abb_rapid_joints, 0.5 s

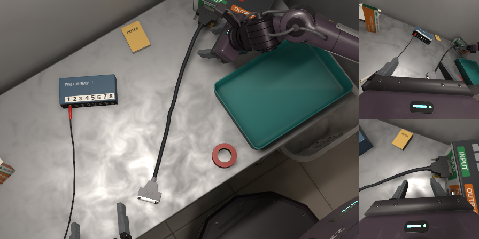R joints 24 34 -38 83 -38 -36 -125, 592 -161 62, 51 25 -82, 42 -91 -1, 60. L joints -51 44 13 114 -15 10 -124, 396 305 121, 80 -42 -44, -26 -89 37, 110. Torso joints 885. Base. Camera 254 189 1177, 19 -15 -97, -61 -79 0
T_ROB_R: MoveAbsJ [24.0,33.9,-37.9,82.9,-38.1,-35.6,-125.1], vmax, fine, tool0;
T_ROB_R: g_MoveTo 60.3;
T_ROB_L: MoveAbsJ [-50.8,44.1,13.3,113.8,-14.9,9.5,-123.5], vmax, fine, tool0;
T_ROB_L: g_MoveTo 110.0;
Set_torso [885.0];
Set_base [0.0,0.0,0.0];

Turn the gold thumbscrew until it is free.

T_ROB_R: MoveAbsJ [26.0,29.1,-41.1,72.9,-31.5,-32.3,-132.2], vmax, fine, tool0;
T_ROB_L: MoveAbsJ [-50.3,44.1,13.0,113.5,-14.9,9.4,-123.5], vmax, fine, tool0;
Set_base [0.1,0.0,0.0];
